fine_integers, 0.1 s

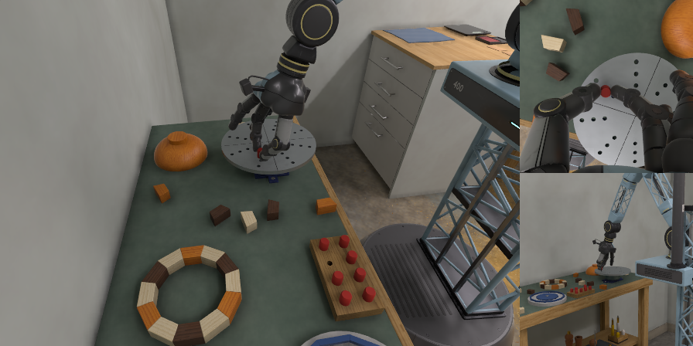R 658 36 111, 33 6 -94, 39 -92 8, 14, tips 0 -20 176, 30 100 173, 0 17 178, -30 100 173. Base. Camera 693 597 490, -4 -78 -63, -100 6 -1
65834,3614,11103,30213,6301,5304,1362,0,-2039,17556,3034,9980,17339,0,1653,17807,-3034,9994,17339,0,0,0

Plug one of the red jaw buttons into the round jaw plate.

65775,3547,10589,30213,6300,5305,0,0,-1603,17428,3034,9989,17330,0,940,17575,-3034,10003,17330,4,0,-1
